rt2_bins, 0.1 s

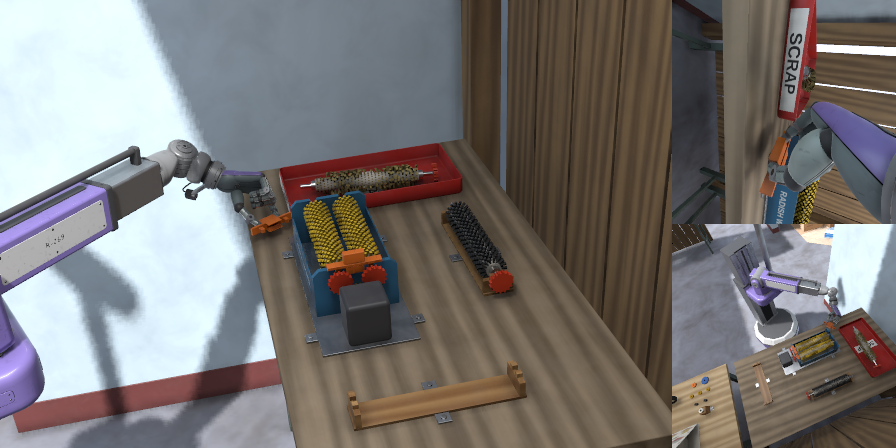R 720 115 34, 5 -79 -61, 100 6 1, 16, tips 15 21 122, 15 70 123, 6 33 80, -8 30 73, -17 30 63. Base. Camera -60 -1506 1042, 44 75 -50, 83 -55 -8

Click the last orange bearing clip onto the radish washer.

0 128 128 130 128 128 128 253 128 128 128 128 128 128 128 128 127 128 128 127 128 128 127 128 128 128
